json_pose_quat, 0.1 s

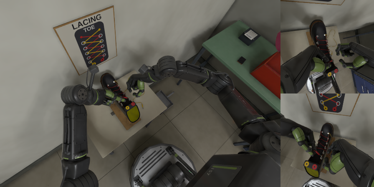R 513 -35 198, -29 56 -77, 94 -1 -35, 6, tips 18 32 107, 18 62 108, 7 43 74, -10 40 66, -21 39 60. L 515 19 210, -64 -63 -44, -66 16 74, 0, tips 14 -41 124, 17 -51 126, 7 -44 68, -10 -41 61, -21 -40 54. Base. Camera 314 153 800, 27 -34 -90, -62 -78 11
{"right": {"position": [0.513, -0.035, 0.198], "rotation": [0.325, -0.704, -0.626, -0.085], "gripper": 0.006, "thumb": [0.018, 0.032, 0.107], "index": [0.018, 0.062, 0.108], "middle": [0.007, 0.043, 0.074], "ring": [-0.010, 0.040, 0.066], "little": [-0.021, 0.039, 0.060]}, "left": {"position": [0.515, 0.019, 0.210], "rotation": [0.528, 0.647, -0.548, -0.047], "gripper": 0.000, "thumb": [0.014, -0.041, 0.124], "index": [0.017, -0.051, 0.126], "middle": [0.007, -0.044, 0.068], "ring": [-0.010, -0.041, 0.061], "little": [-0.021, -0.040, 0.054]}, "base": [0.000, 0.000, 0.000]}

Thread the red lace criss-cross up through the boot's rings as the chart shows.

{"right": {"position": [0.512, -0.033, 0.198]}, "left": {"thumb": [0.015, -0.046, 0.123], "index": [0.017, -0.046, 0.124], "middle": [0.007, -0.044, 0.067]}}
